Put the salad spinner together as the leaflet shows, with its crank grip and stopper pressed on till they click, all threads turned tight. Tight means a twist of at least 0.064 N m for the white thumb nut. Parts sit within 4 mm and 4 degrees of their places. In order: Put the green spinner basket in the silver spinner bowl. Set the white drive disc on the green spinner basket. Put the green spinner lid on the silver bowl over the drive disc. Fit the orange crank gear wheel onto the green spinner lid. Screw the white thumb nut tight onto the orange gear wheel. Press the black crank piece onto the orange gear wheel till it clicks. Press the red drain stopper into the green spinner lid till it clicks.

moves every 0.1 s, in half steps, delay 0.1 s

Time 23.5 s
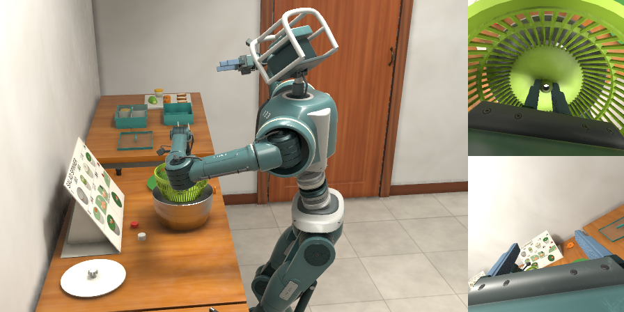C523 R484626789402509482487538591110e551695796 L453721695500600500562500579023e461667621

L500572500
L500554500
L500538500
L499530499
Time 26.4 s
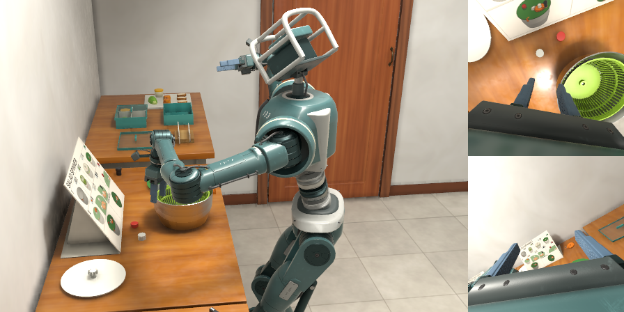C523 R484626789402509482487538591110e551695796 L434709660488599505538500593045e467661590

L449504407503480508503
L446506407501480510500
L446508407501478510500
L446510407501478510500
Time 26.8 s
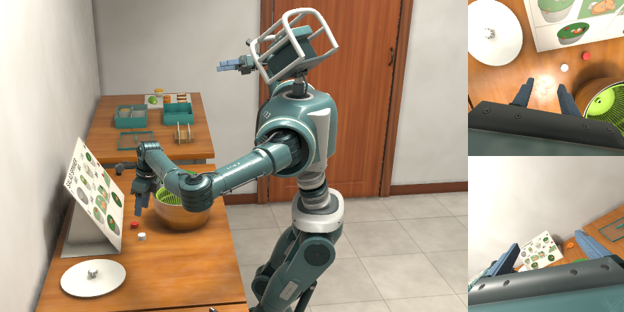C523 R484626789402509482487538591110e551695796 L424710643481598505525500597048e475660577

L448512408501478510503
L445518408500478511500
L444522409500478511500
L444532415500478511500
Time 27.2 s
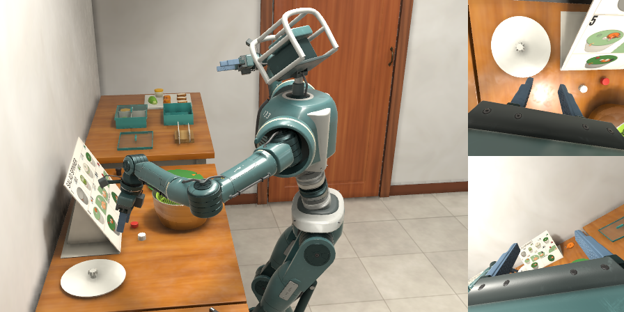C523 R484626789402509482487538591110e551695796 L413712623473596502509500600051e481660569

L442540419500478511503
L444554432500480511500e499510504
L449562446500484508500
L463558469499490504500
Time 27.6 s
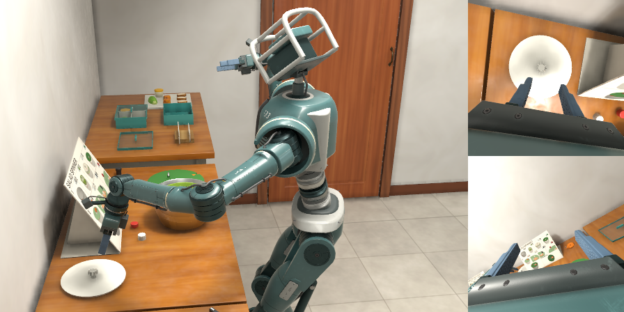C523 R484626789402509482487538591110e551695796 L399723605466594498492500600054e483662568

L476548484
L487528499
hold
hold
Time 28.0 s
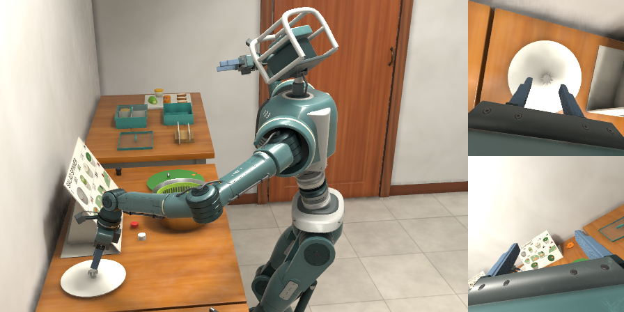C523 R484626789402509482487538591110e551695796 L395731602465594496489500599054e480666572

L500500500
hold
L500504500501506501500
L499510499501514501500
L497516497500520500500
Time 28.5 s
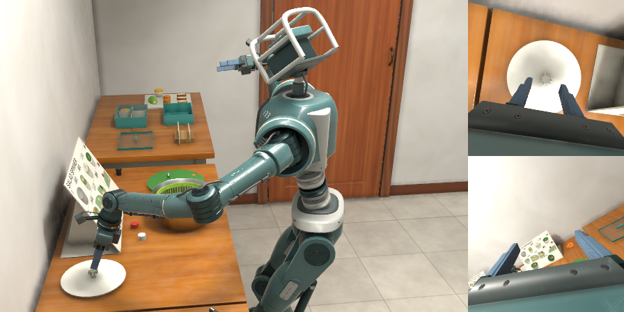C523 R484626789402509482487538591110e551695796 L395731602464593498492499600054e480666572

L496522499500526500500
L494528500500530500500
L490534499499528501500
L489538500499520501500
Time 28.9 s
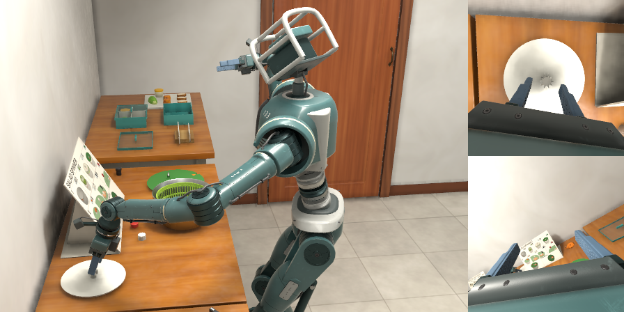C523 R484626789402509482487538591110e551695796 L394737601464593504511500599054e481668572

L489536503500510500500
L493522501500504500500
hold
hold
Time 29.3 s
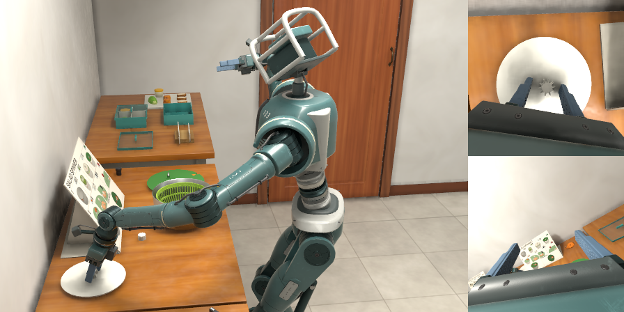C523 R484626789402509482487538591110e551695796 L392743601464593506518500598054e479671575

L500500500500500500460
L500500500500500500460
L500500500500500500460
L500500500500500500460
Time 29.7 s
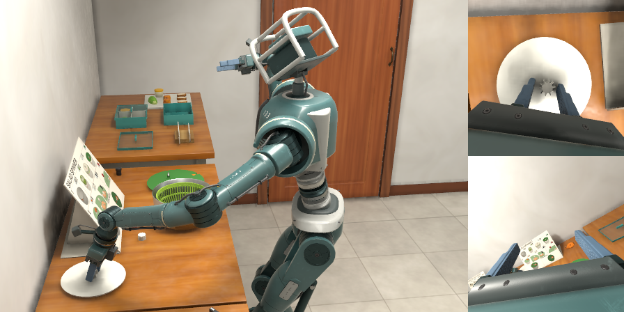C523 R484626789402509482487538591110e551695796 L392743601464593506518500598039e479671575

L500500500500500500466
hold
hold
hold
L501474501
